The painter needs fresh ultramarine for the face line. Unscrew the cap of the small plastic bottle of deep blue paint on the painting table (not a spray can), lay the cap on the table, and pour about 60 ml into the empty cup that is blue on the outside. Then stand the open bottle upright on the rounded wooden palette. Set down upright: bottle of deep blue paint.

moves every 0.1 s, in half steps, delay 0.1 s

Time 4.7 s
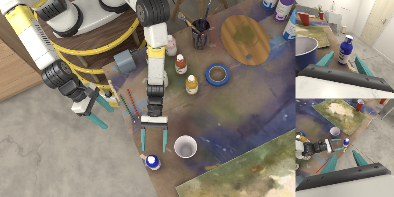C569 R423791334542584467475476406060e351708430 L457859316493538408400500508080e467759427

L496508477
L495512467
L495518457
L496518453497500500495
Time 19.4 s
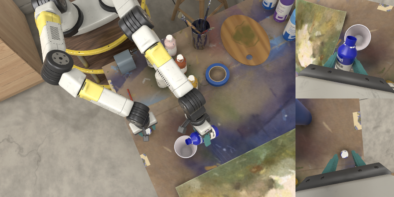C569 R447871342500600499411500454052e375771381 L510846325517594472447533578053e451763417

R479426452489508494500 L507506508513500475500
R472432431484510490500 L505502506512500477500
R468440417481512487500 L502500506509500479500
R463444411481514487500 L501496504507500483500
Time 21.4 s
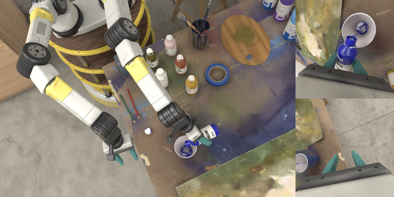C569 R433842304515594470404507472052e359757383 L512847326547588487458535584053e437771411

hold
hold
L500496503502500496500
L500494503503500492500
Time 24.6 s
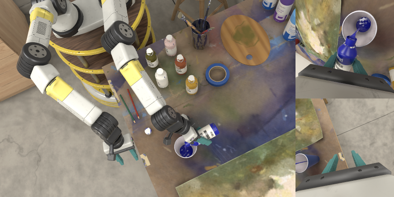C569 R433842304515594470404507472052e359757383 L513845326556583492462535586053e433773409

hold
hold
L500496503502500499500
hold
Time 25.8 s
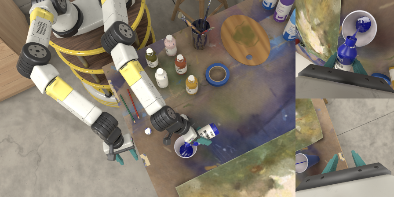C569 R433842304515594470404507472052e359757383 L512845326556583492462534586053e432774409

L497510503485500526500
L496506501484500527500
L494502502485500529500
L493498501487500527500
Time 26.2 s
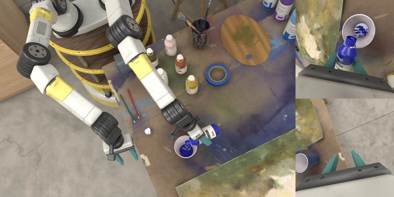C569 R433842304515594470404507472052e359757383 L512847326541590484456535583053e439768412

L492494499487500527500
R500498503 L492492499487500527500
L496490501490500516500
hold
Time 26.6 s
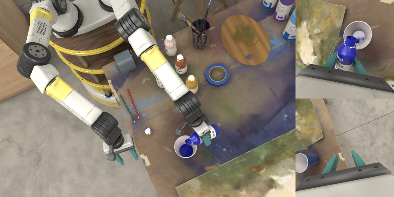C569 R433842304515594470404507472052e359757383 L511847326521594474448533579053e448764416

hold
hold
L502502506506500489500
L505506506511500480500
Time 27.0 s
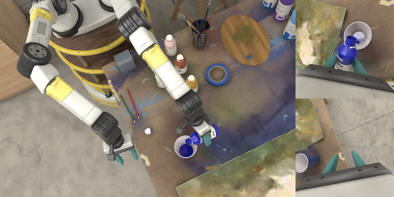C569 R433842304515594470404507472052e359757383 L510846326520594473448533578053e449763417

L504504505512500477500
L502502506509500479500
L502496506508500482500
L502494506510500484500
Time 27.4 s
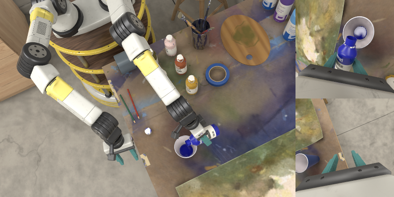C569 R433842304515594470404507472052e359757383 L512848326535592481453535581053e443766413

R500498503 L502494506508500482500
L502494506507500483500
L500492503507500486500
L501494504505500490500
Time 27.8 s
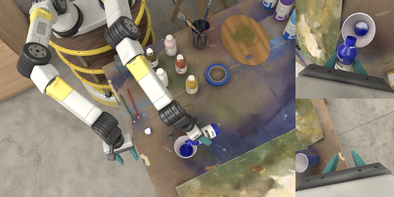C569 R433842304515594470404507472052e359757383 L512847327546588487457535584053e437769411

L500494503503500492500
L501494504503500492500
L498492504505500490500
L500492506505500490500
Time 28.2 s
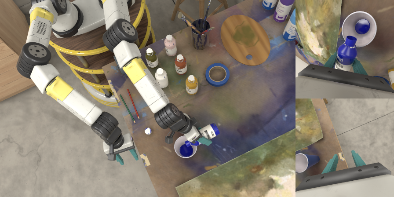C569 R433842304515594470404507472052e359757383 L513846326551585489460535585053e435771410

L500492503503500492500
L500492503503500492500
L498492504503500492500
L498494504503500492500
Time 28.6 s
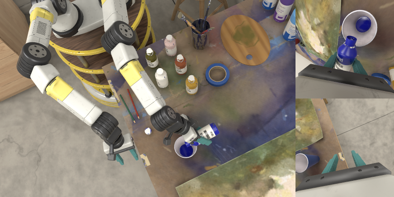C569 R433842304515594470404507472052e359757383 L513845327557582492462535586053e433773409

L501496504503500495500
L501496504
hold
hold
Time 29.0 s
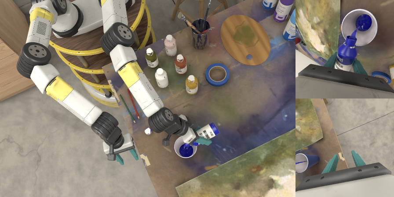C569 R433842304515594470404507472052e359757383 L513844327560580494463534587053e432775409

hold
hold
hold
hold
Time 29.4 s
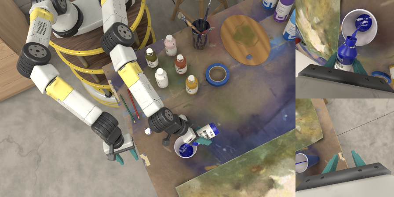C569 R433842304515594470404507472052e359757383 L513844327560580494463534587053e431775409

hold
hold
hold
hold
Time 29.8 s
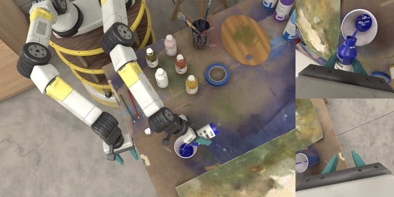C569 R433842304515594470404507472052e359757383 L513844327560580494463534587053e431775409

hold
hold
hold
hold
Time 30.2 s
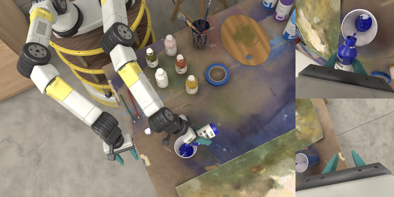C569 R433842304515594470404507472052e359757383 L513844327560580494463534587053e431775409

hold
hold
hold
hold
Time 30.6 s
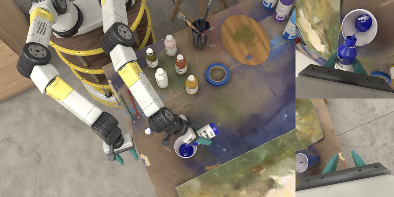C569 R433842304515594470404507472052e359757383 L513844327560580494463534587053e431775409

hold
hold
hold
hold
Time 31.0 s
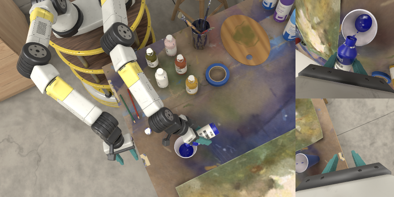C569 R433842304515594470404507472052e359757383 L513844327560580494463534587053e431775409

hold
hold
hold
hold
